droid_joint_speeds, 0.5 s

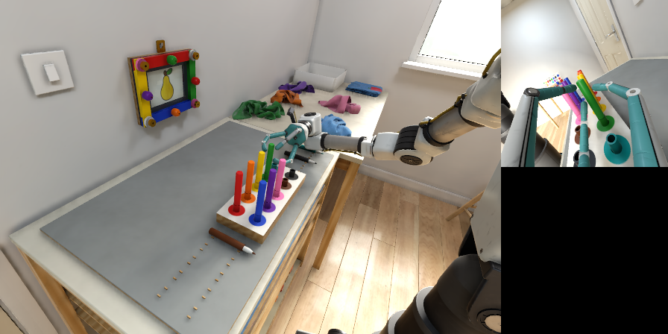R joints 12 39 -9 61 -51 97 -138, 479 -248 137, 8 100 0, 51 -4 -86, 37, tips 0 -25 199, 23 12 199, -21 11 199. Torso joints 367. Base. Camera 234 390 529, 37 -75 -56, -86 -50 9

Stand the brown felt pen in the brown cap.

[-0.07, 0.06, 0.06, 0.17, 0.05, -0.07, 0.19, 0.77, 0.000, -0.002, 0.002, 0.000, 0.002, 0.002, 0.000, 0.000, 0.000, 0.000, 0.000, 0.000, 0.000]
